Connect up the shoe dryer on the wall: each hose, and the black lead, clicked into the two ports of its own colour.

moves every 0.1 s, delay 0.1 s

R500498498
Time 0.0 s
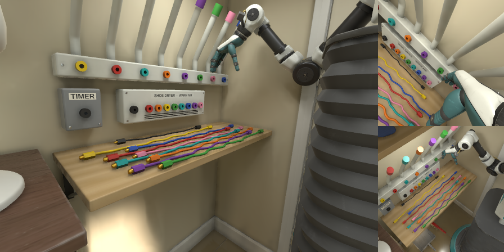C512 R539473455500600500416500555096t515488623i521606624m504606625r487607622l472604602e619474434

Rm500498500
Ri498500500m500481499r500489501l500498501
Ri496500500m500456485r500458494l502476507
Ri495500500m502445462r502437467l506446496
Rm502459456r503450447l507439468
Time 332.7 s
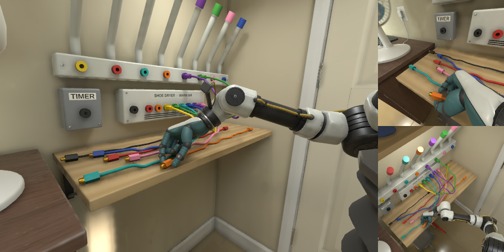C512 R489541357470578445414504552010t515529624i516565626m506544574r490540566l479539559e600515344

Rt500504500i500494500
Rt500502500i500497500
Rt501507498i501493498r500500499
Rt501513497i502488496m500500497r500500497l500500498
R502500499t501516496i502485495
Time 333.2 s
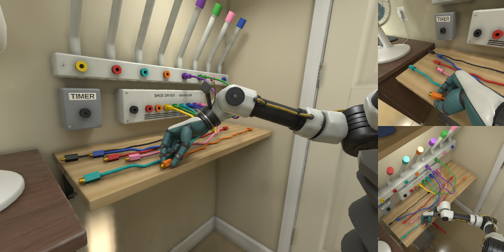C512 R489541357471578445414504552006t515531625i516561626m506544574r490540565l479539559e600515344

R503500498t501515495m500500497r500500497l501500497
R504500498m500500497r500500497
R504500497i502485495m500500497r500500497l501501497
R504500497m500500497r500500497
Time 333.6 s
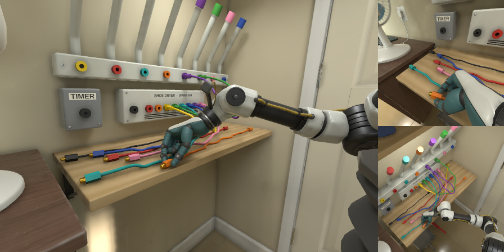C512 R490541357470578445414504552005t515532624i515561626m506544569r490540562l479539556e601514345

R504500497
Rm500500497r500500497l500500498
hold
hold
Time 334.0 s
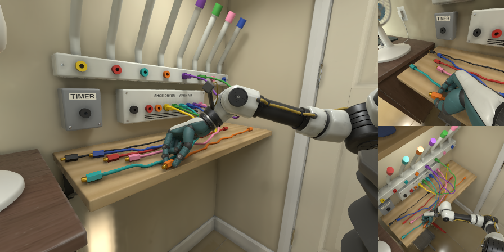C512 R490541356470578445415504552005t515532624i515561626m506544567r490540559l479540553e602514345

Rm500500497r500501498l500501498
hold
hold
Rm500501499r499501499l500501499
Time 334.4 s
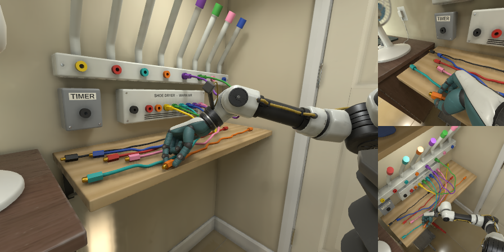C512 R490541356470578445415504552005t515532624i515561626m506545564r491541557l479541551e602514345

hold
Rt501517495i503483494r499502499l500501500
Rt502525491i504475490
Rt503527490i505474489
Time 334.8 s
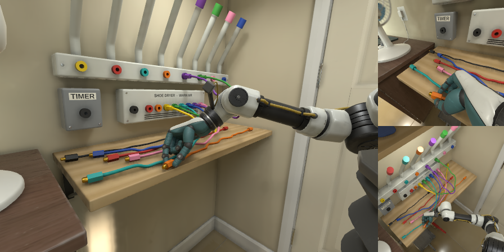C512 R490541356470578445415504552005t515533624i518560626m506545563r490543556l478542551e602514345

hold
Ri500475488
R501500499
hold
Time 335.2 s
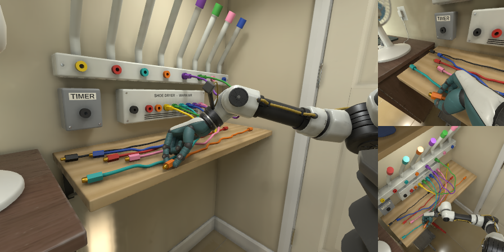C512 R490541356471578445415504552005t515532625i517559625m506545563r490543556l478542551e602514345

hold
R501495499t504530487i504473487
R501490499t504532486i504471486
R500481499
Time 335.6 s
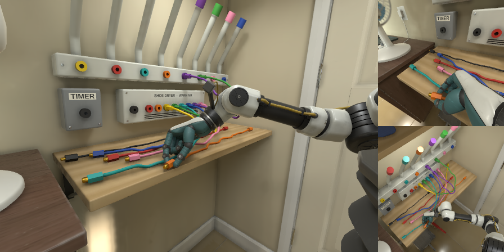C512 R491540356471578445415505552005t514532625i516559625m506545563r490543556l478542551e603513346

R500475498t504525491i504478491m500500499
R500475498t503517495i502485495r500501499l500500499
R500481498i502486495
R500489499r500500499
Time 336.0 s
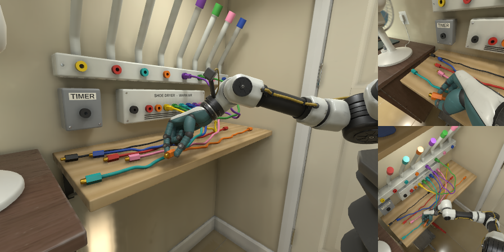C512 R491532356471578445415505552006t513531625i516559625m507545562r490544556l478542550e604508351

hold
R500498499
hold
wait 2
R499494503t504519494i503484494m500500501l500500501
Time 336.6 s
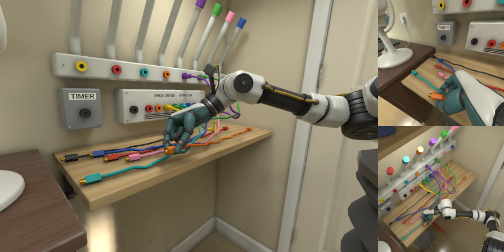C512 R491532356471578445415505552006t513531625i516559625m507545562r490543555l478542550e604507351

R498488508500501500500t504521493i503483493
R498481514501507500500i503482493
R498479518501513499500
R498478519502518498500l501500500
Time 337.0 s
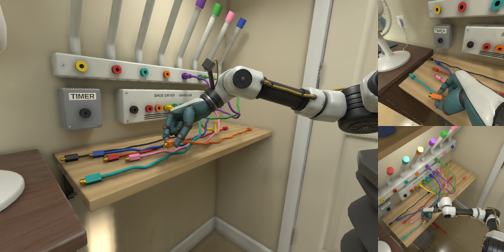C512 R490526362466578448420505560005t513531625i516558625m507545563r490543555l477542551e604502355

R498479520502520498500
R498480519502521498500
R499482519502522498500
R499484518501522498500t504523492i503481493
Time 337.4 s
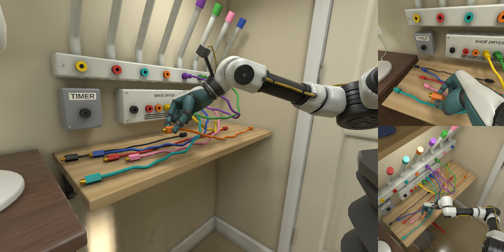C512 R489519370455581461440505580005t513531625i516558625m507545563r490543555l478542551e603503355

R499486518501521498500t505527490i504477491
R498488518502521498500t506531488i505474488
R498489518502521498500t506527490i504477490
R498490517502522498500t506523492i502481492m500500499
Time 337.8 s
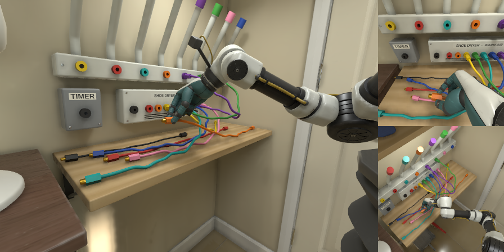C512 R488515377449582473460505592004t511532625i517558626m507545563r490543555l478542551e594512350

R499490517502522498500t507526490i503478490
R498492516502522498500t508530488i504474488
R498493516502521497500t509534485i506471485
R498494516502521497500t510537482i507468482
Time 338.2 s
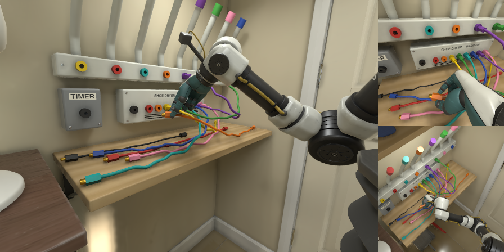C512 R488513385446583489487504599004t511532625i516558625m507545562r490543555l478542551e577521341

R498494517503521497500t510540480i508465480m500500501
R498495517503522497500
R497495517503521497500
R496496517503521498500
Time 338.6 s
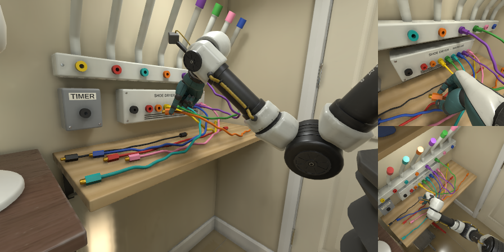C512 R487511392448585506515502599004t510533624i516557625m507545563r490543555l478542551e561523334

R496497517503521498500
R495498518503522498500t511533485i506472485m500500499
R495498519503522498500t510528489i504476489
R494498520503522498500t510520493i503484494
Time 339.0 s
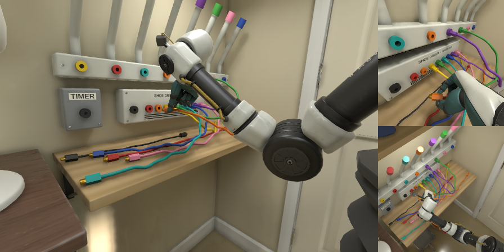C512 R485511400455586522541498591004t511532624i517558625m507545562r490543555l478542551e549521330

R493499520503522498500t509521493
R492500520503520498500
R491502521502519498500i501483493
R491502520502517498500
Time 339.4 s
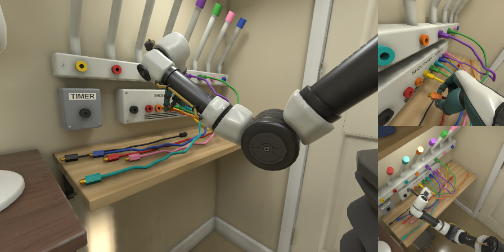C512 R483512408465586536563494577005t513532625i517559626m507545562r490543555l478542551e538515330

R490502518502515499500
R491502513502511499500
R493501509501508500500
R496500504
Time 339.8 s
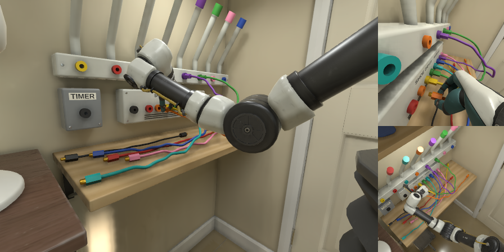C512 R480514415472586542575492566005t514532625i516559625m507545562r490543555l478542551e531508331

R498498502500502500500
hold
hold
hold
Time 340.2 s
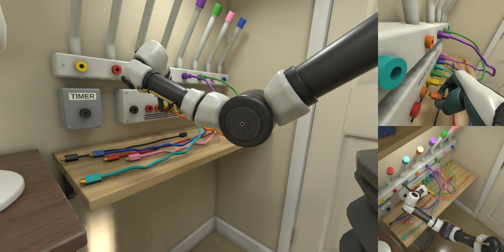C512 R479514416473586543576492565005t514532625i516559626m507545562r490543555l478542551e530507332

hold
Rt505520493m500500501
hold
hold
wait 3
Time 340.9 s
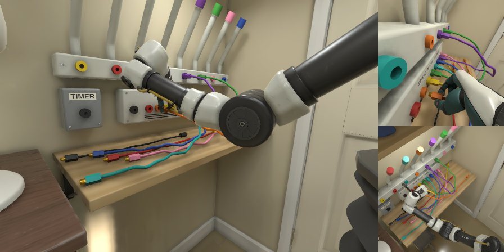C512 R479514416473586543576492565005t514532625i516559626m507545563r490543555l478542551e530507332

hold
hold
hold
hold
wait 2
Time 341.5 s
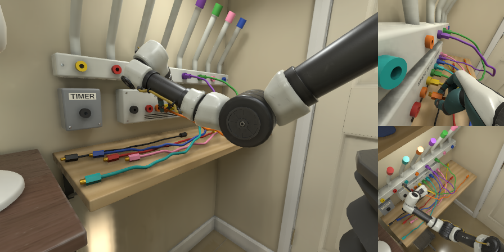C512 R479514416473586543576492565005t514532625i516559626m507545563r490543555l478542551e530507332

hold
hold
R498498501499501499500
R496497503499502498500
R494497505
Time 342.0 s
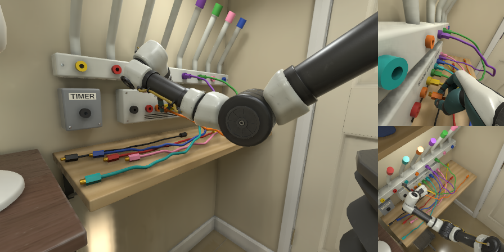C512 R478514417475587542576491564005t514532625i516559626m507545563r490543555l478542551e529505332

R494497505
R496498503t504520494i503481493
Rt505521493i504479492
Rt507525491i505476489
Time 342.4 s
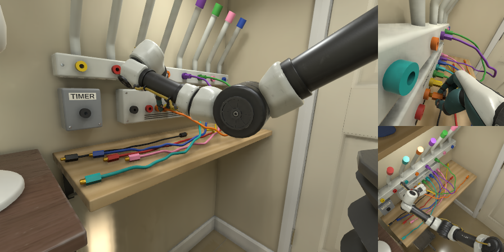C512 R477513418475587542577491563004t512533624i516559626m507545563r490543555l478542551e527503333

Rt508529489i506472487
Rt509532486i506469484
Rt510535484i507467482
Rt510538481i508464479
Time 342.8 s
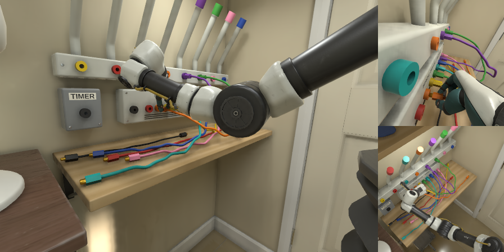C512 R477513418476587542577491563004t511533624i516559625m507545563r490543555l478542551e527503333

R499498499
R501498497
R502498496t511538481
R502498496
